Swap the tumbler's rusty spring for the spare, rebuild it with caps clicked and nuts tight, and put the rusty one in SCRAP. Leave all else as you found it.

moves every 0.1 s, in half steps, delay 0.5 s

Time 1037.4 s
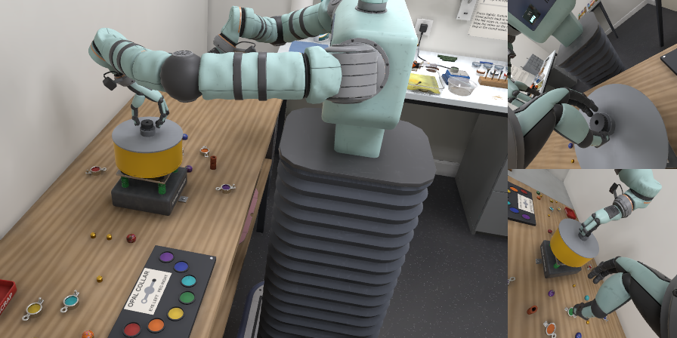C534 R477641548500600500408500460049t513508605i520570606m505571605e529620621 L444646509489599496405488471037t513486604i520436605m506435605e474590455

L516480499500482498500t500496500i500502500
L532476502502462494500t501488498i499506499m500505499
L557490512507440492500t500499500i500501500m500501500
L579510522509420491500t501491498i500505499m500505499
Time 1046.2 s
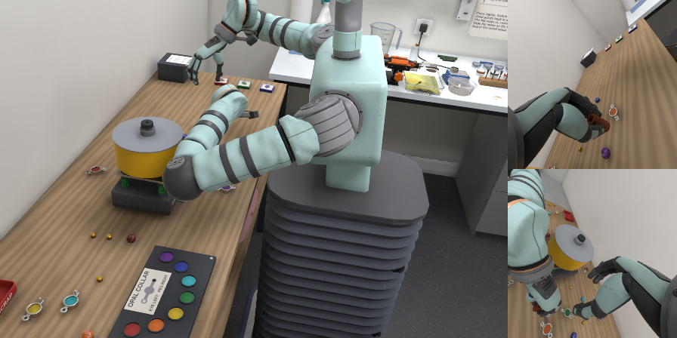C534 R477633548500600500408500460049t513508605i520570606m505571605e511617625 L484674545494599512543514411010t512474604i520450605m505451605e473645448

hold
R502500498e496508500 L502500500e494506502
Re496508500 Le496506502
hold
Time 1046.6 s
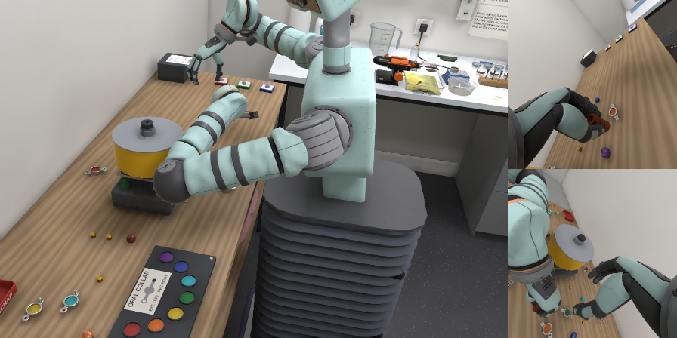C534 R477633548500600500408500460049t513508605i520570606m505571605e508618625 L484674544494599512543514411010t512474604i520450605m505451605e468649451

hold
L502498498
hold
hold
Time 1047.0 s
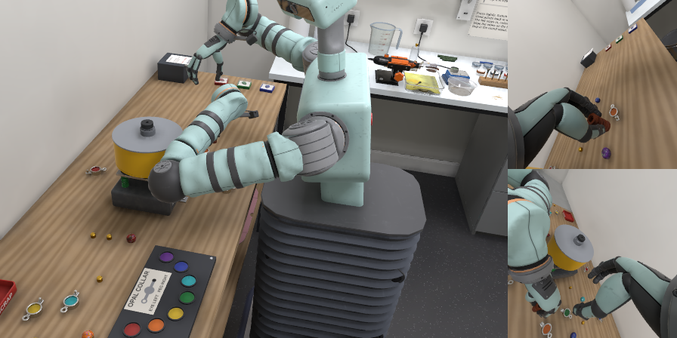C534 R477633548500600500408500460049t513508605i520570606m505571605e507618625 L484673545494599513543514411011t513474604i520450605m506451605e465650452

R503498510
R508498527
R513498547 L502482498500498500500
R515498563e555524544 L502458496500494500500
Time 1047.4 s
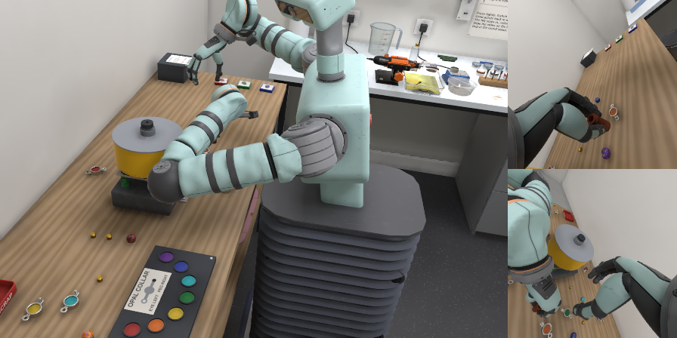C534 R477633548500600500408500460049t513508605i520570606m505571605e506618625 L484674545494599512543514411011t513474604i520450605m506451605e465650452

R515498563e557526542 L497434492500488500500
R514500555e552520532 L487416481500484500500
R511498541e540514523 L476410466500482500500
R508498527 L463414451500482500500
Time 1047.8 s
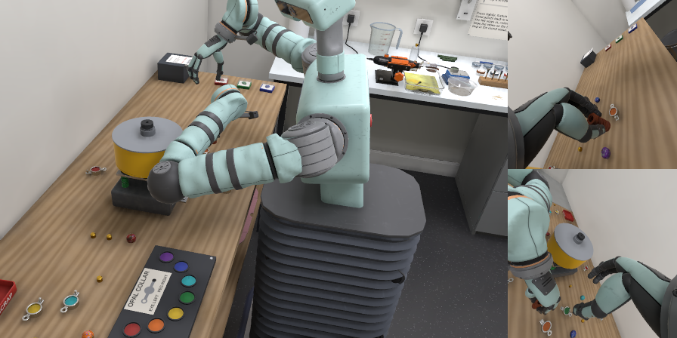C534 R478633551500600500408500460049t513508605i520570606m505571605e509619628 L484674544494599512543514411011t513474604i520450605m506451605e465650452

R505498516 L455428436500482500500
R503498512 L447444426500482500500
R502498506 L442458421500482500500
L438472417498480500500e524496416
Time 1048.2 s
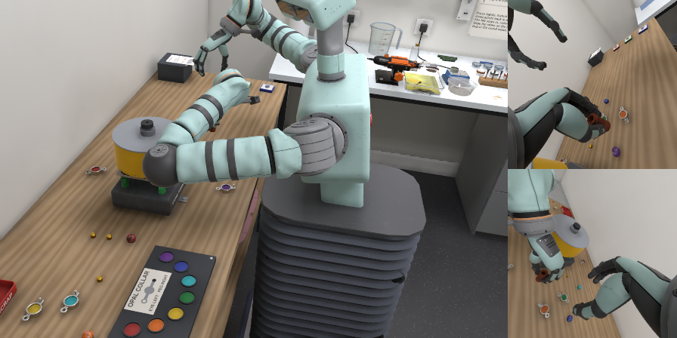C534 R481633565499600500409499460049t513508605i520570606m505571605e522623637 L482661542493599512550514415011t513474604i520450605m506451605e462638453

L436484417498480500500
L436492417500482502500
L436498415500482502500
L436504415498480500500
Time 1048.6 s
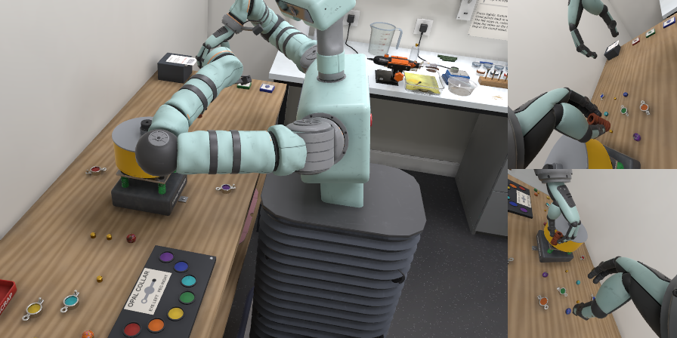C534 R482633570500600500409500460049t513508605i520570606m505571605e527624640 L472645530492599511562514422011t513474604i520450605m506451605e463624439

L436508415498480500500
L436510417500482502500e542518447
L436514417500482502500e539520455
L438520417498480500500
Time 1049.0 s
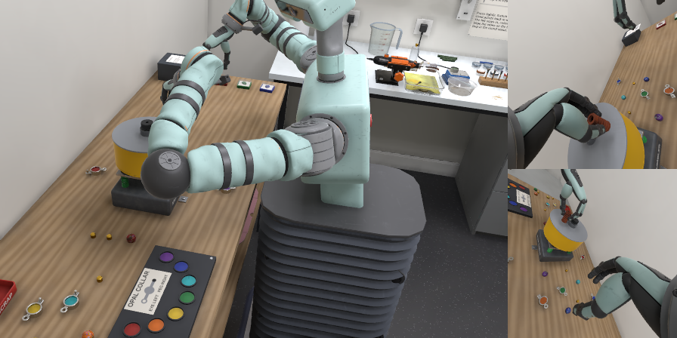C534 R481633570500600500408500460049t513508605i520570606m505571605e527624640 L458641511490599510572514432011t513474604i520450605m506451605e470624420

L438522417498480500500
L438522419500482502500
L440524419500482502500
L440526421498480500500
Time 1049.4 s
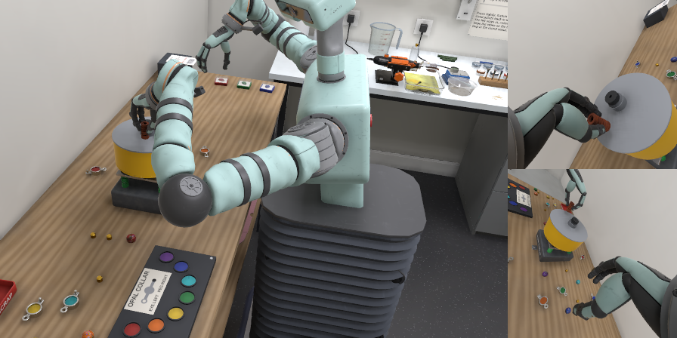C534 R482633570500600500408500460049t513508605i520570606m505571605e527624640 L443643493489599509581514443011t513474604i520450605m506451605e480626406

L440530421498480500500
L440532421500480502500t502489497i498506498m499504498
L440532421500480502500
L441534423498482502500
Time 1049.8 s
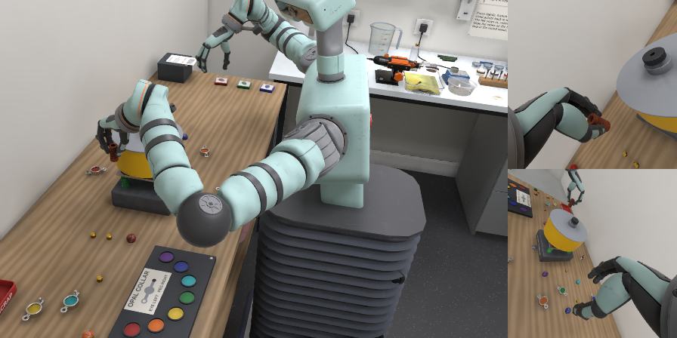C534 R481633570500600500408500460049t513508605i520570606m505571605e527624640 L428648474488599507588514455011t513474604i520450605m506451605e488628397

L441536425498482502500
L441538425500480500500
L441540425500480500500
L441540427500482502500
